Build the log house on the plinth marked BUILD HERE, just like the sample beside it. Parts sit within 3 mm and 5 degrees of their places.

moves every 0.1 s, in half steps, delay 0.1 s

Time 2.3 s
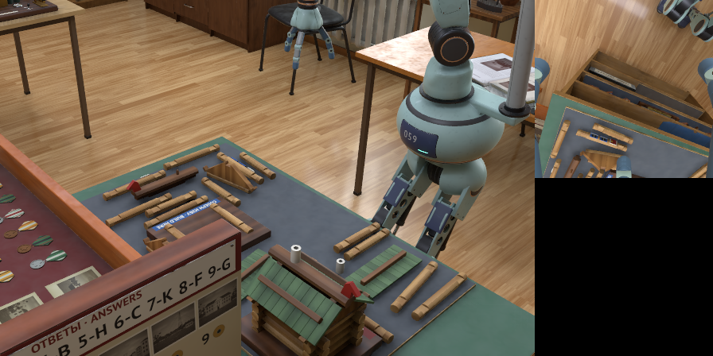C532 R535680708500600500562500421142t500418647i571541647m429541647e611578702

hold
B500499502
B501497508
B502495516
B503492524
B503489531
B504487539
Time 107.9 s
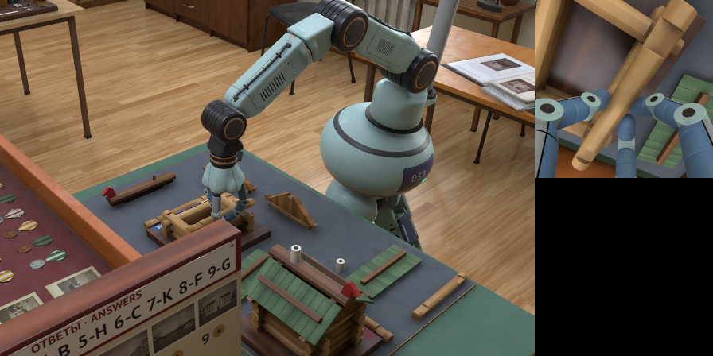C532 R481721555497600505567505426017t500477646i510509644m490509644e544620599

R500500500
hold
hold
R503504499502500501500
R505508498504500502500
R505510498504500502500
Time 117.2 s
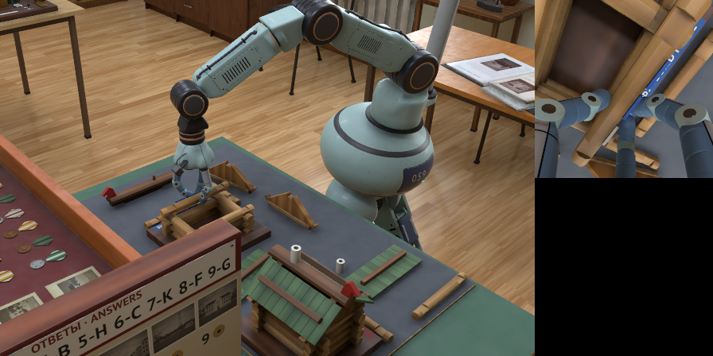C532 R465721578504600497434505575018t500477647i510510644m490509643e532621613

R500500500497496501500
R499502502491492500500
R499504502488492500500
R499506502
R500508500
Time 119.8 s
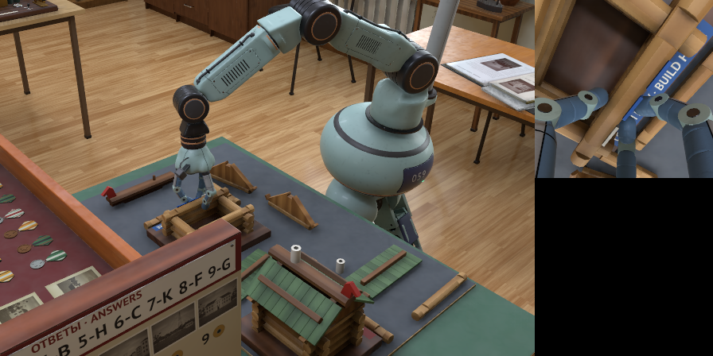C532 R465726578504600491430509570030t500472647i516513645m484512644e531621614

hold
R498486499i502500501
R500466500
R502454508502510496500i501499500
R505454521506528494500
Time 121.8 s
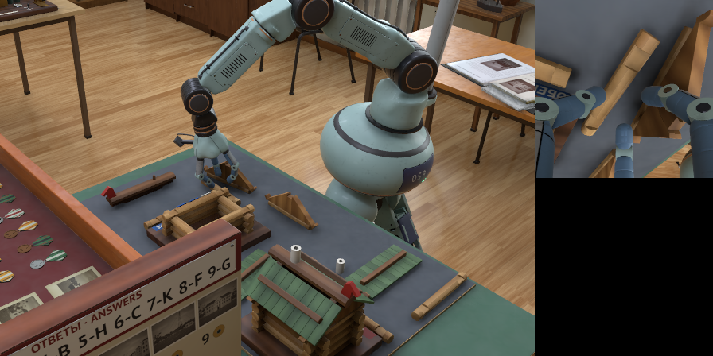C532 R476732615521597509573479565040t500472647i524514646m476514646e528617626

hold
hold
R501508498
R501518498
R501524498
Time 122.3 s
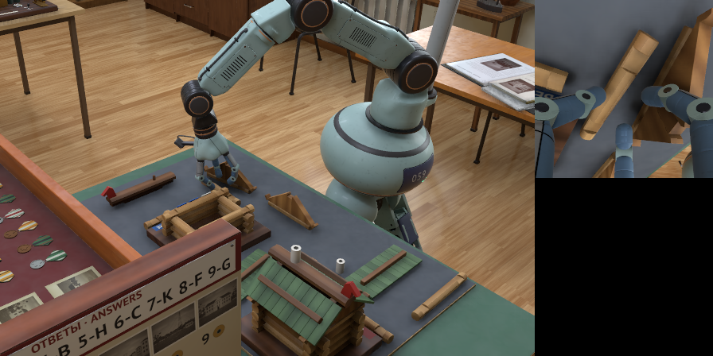C532 R476734615521597509573479565040t500472647i524514646m476514646e528618625

R501522498
R500518500
R500514500
R500508500
hold
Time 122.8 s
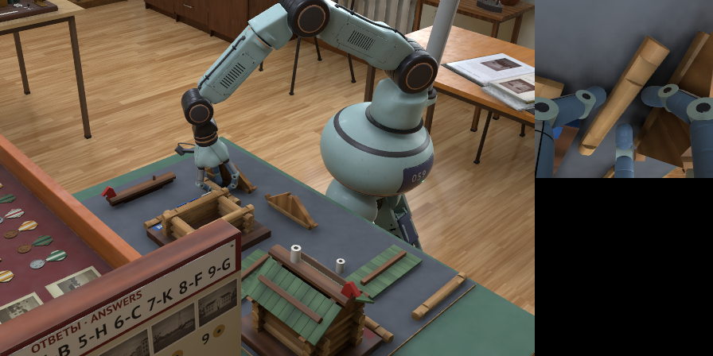C532 R476738615520597509573479565040t500472647i524514646m476514646e526620625

Rt500499500
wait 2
Rt500505500i492495500m508495500
R500504500
Rt500505500i496498500m504498500
Rt500505500i497498500m503498500
Rt500502499i497498499m503498499
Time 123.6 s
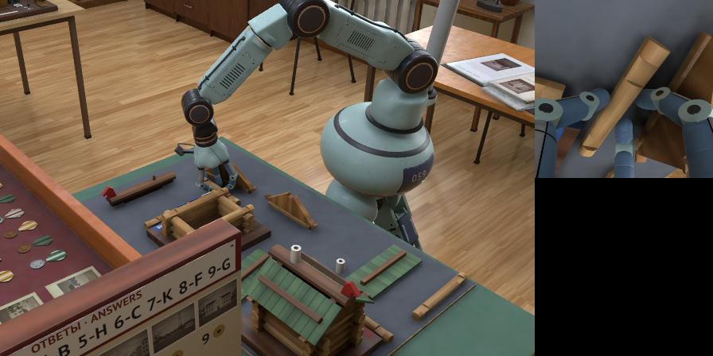C532 R476739614520598509573479565028t500477647i518511647m482511647e526620625

Rt500505498i492495497m507495497
Rt500506497i492495496m508495496
Rt500507498i493495497
Ri497495498m503496499
R502504501i496496498m503496499
R501492498500496500500
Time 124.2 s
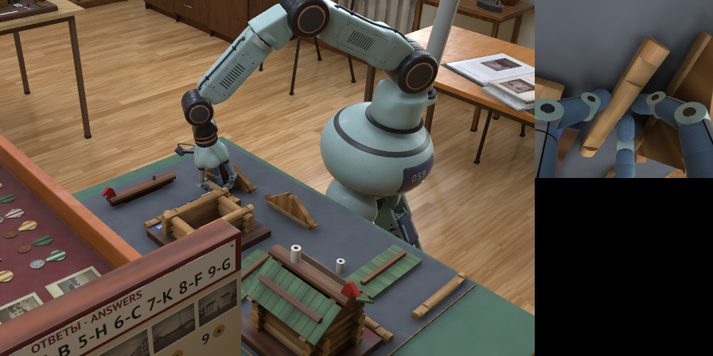C532 R476739615520598509573479565019t500477646i512509645m488509645e526620625

R500468496499492502500
R497442485495478502500
R492426468490454501500
R489430458486438504500
R487446452486432504500
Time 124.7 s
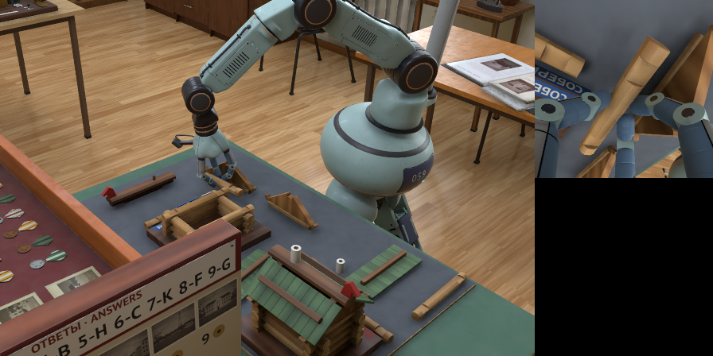C532 R475726610516598508555484582018t500477647i511509644m489508645e532612624

R488460450486428504500
R488468450486428504500
R487474452488428505500
R488480450490428506500
R488482450491428509500
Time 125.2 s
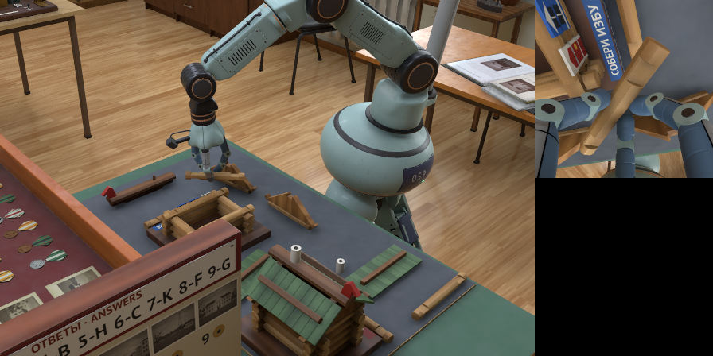C532 R471716596508600505490496599018t500477647i511509644m489508645e536610619

R488486450491428509500
R488488450493426508500
R487490452495428509500
R488492450495428509500
R488494450497428510500
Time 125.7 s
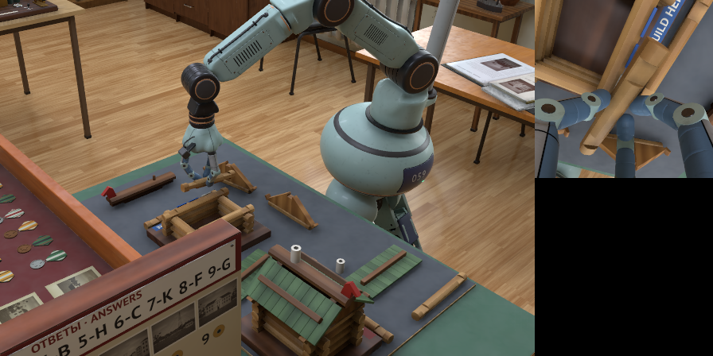C532 R468713582499600501429499571018t500477647i511509644m489508645e538611615

R488496450499426511500
R488498450500426512500
R487500449500428512500
R487502449503430511500
R489504449505428512500
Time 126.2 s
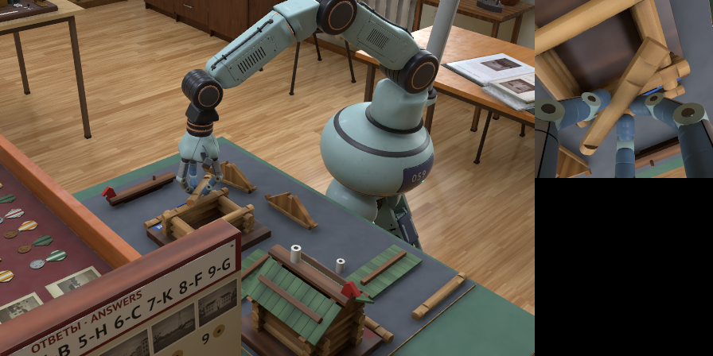C532 R464712568490599496401490508018t500477647i511509644m489508645e539616609

R489506449504428514500
R488512450506432515500
R487516449507434513500
R489518458506446510500
R493520471505462507500
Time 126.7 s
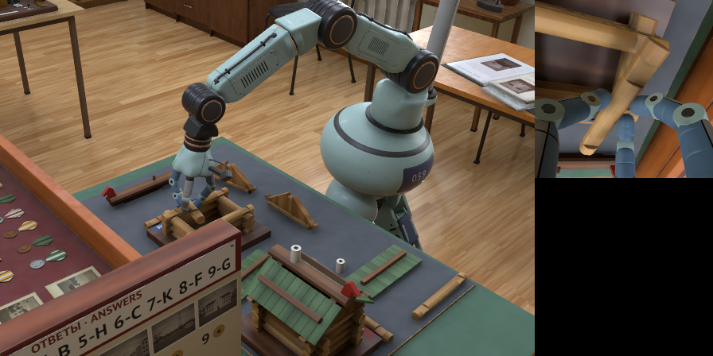C532 R460715554482598493418481446018t500477647i511509644m489508645e538623603

R495516484503478506500
R498506492501490503500
hold
hold
hold
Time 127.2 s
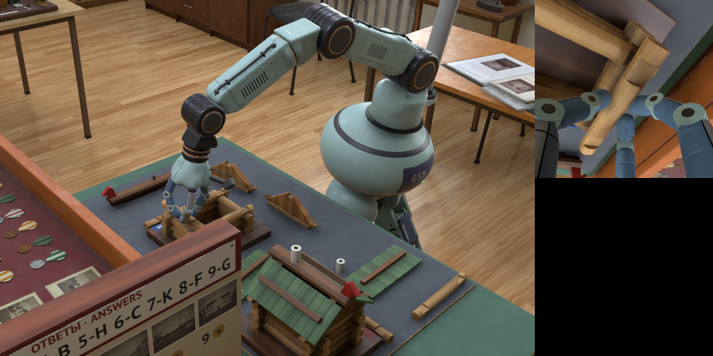C532 R460718551480598492427480434018t500477647i511509644m489508645e538625602

R502502501499502502500
R502506501499504506500
R503508499499502506500
R501508498
R500510500499500502500
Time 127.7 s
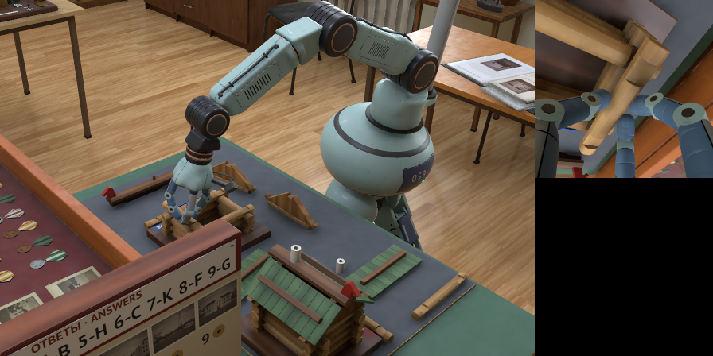C532 R460719551477597492427477435018t500477647i511509644m489508645e539624602

R499510502
R500506500
R500506500
hold
R500502500
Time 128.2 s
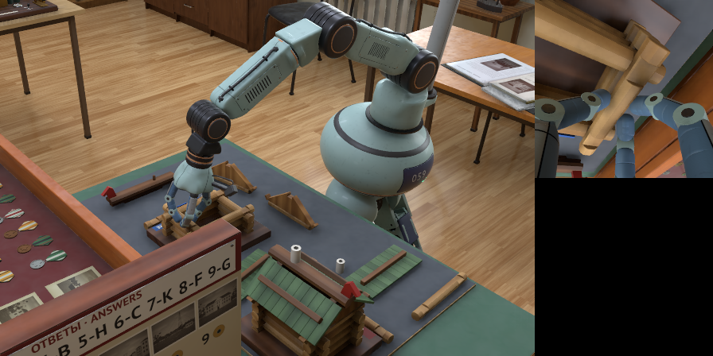C532 R460721551476597491427476435017t500477647i510509644m489508645e539624602

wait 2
Rt500506498i500497499m501498499
Rt500501499i505500501m495501501
Rt500496500i512504502m489504502
Rt500495500i513505502m487505502
Rt500495500i512505502m489505501
Ri506503501m495503501
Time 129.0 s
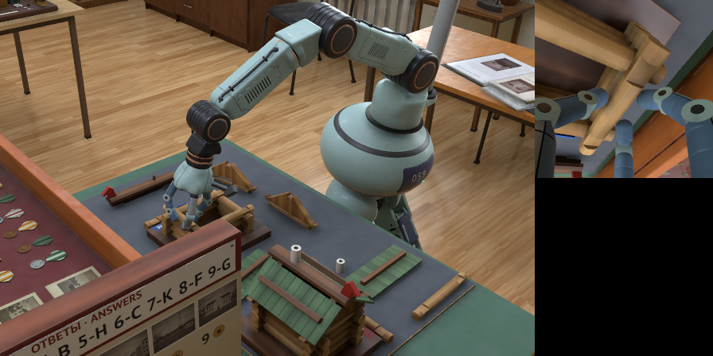C532 R460721551476597491427476435037t500473647i523513646m477513647e539624602

Rt500499500i502501500m498501500
hold
R500490500
R500474500
R500462500
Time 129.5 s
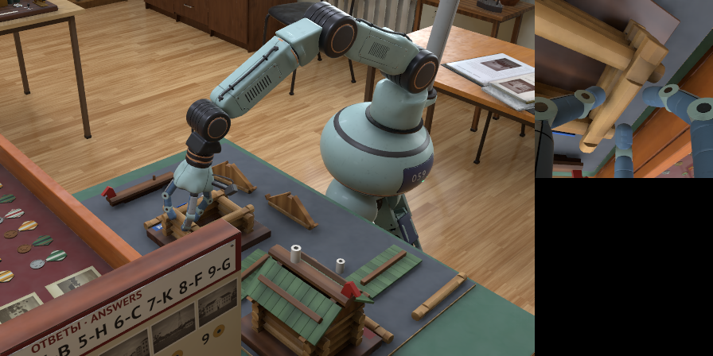C532 R460719551476597491427477435041t500471647i525514646m476514647e539623602

R500460500
R500472500
R500486500
hold
hold
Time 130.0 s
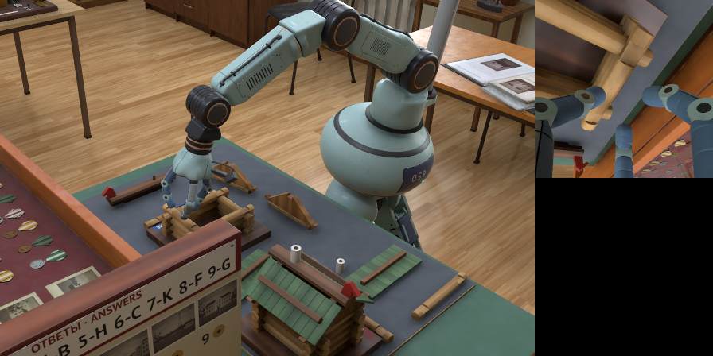C532 R460712551476597491427476436041t500471647i525514646m476514647e541620603

R517492511t500505500i496498500m504498500
R540484522498500499500
R573488529496500498500t500505500i496498500m504498500
R602502526494500499500t500505500i496497500m504497500
R618514514494500499500t500505500i496497500m504497500
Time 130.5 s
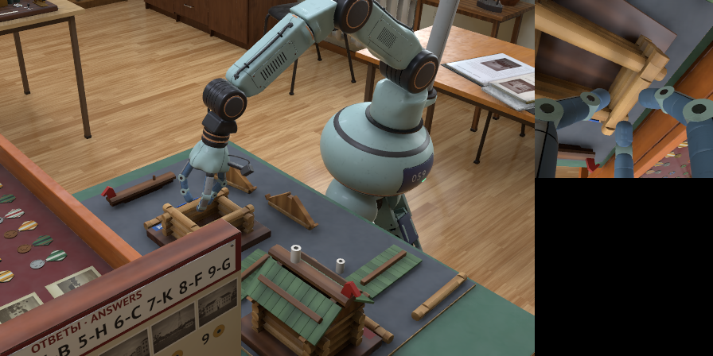C532 R475711556477597488427475436030t500478647i520512646m480512647e551606606

R620522502495502497500t500505500i496497500m504497500
R620530486493502496500t500505500i496498500m505498500
R616532472493500496500t500505500i496498500m505498500
R612532458493500496500t500505500i496498500m505498500
R606532448490500497500t500505500i496497500m505497500
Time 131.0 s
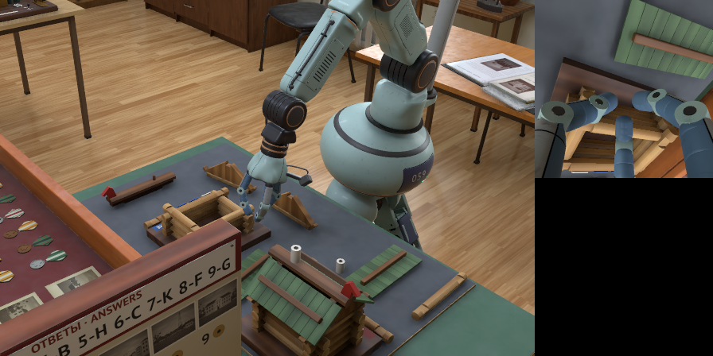C532 R507719551478596482426472439015t500486647i514508647m486508647e567598604

R600532438490500497500t500504500i496497500m505497500
R593532430493500496500i496497500
R588534418493498496500t500503499i496498498m504498498
R580530412492498498500t500507497i492496496m507495496
R567528407492500498500t500501500i499500500m500499500
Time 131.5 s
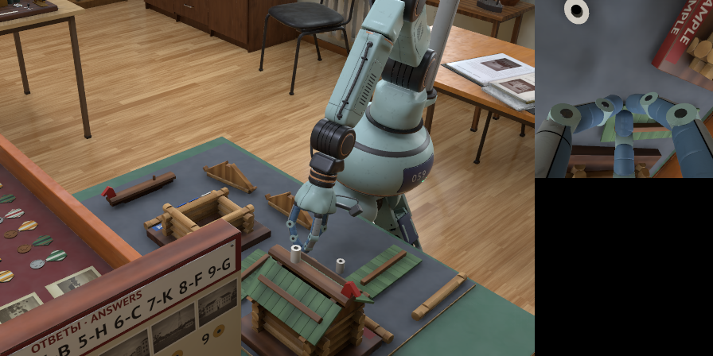C532 R533727530480595475426468441001t500492646i508504645m493504645e578603593

R553526408t500498501
R533524427496500498500m498501501
R517518452
R505510478
R501502494
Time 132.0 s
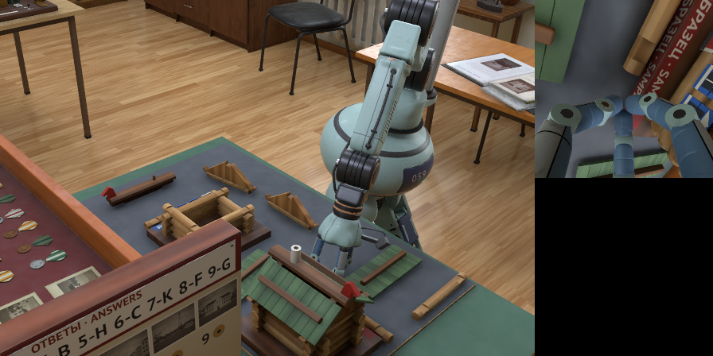C532 R541733514481594473425468442004t500490647i509505646m491505646e581612584

hold
hold
R500512500497500501500
R502524501
R502524501
R500520500
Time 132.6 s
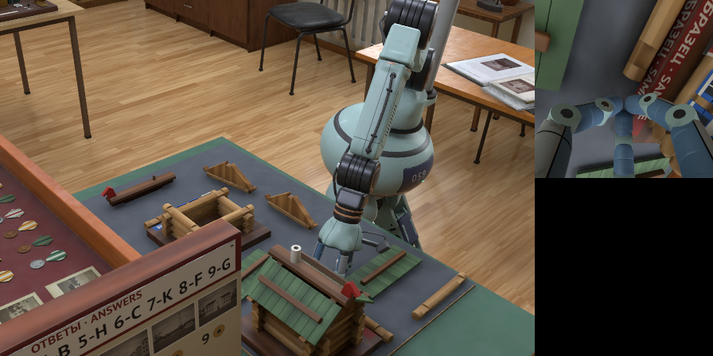C532 R541736514480594471426467442004t500490647i509505646m491505646e581614583

R501516498
R505510496
R506504494
R508500490
R512500486
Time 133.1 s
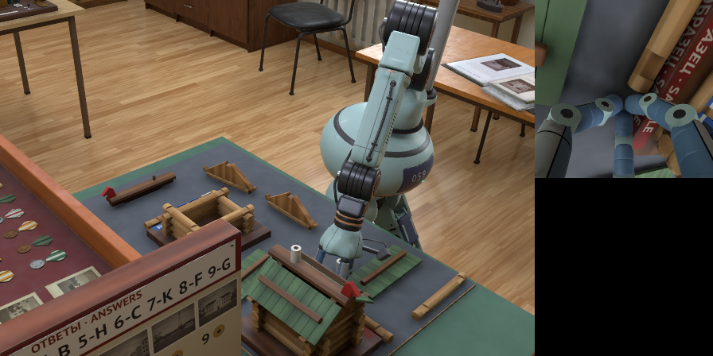C532 R542739512480594471426467442004t500490647i509505646m491505646e581615582

R519500483
R520500479
R520500477
R520502479
R520500479
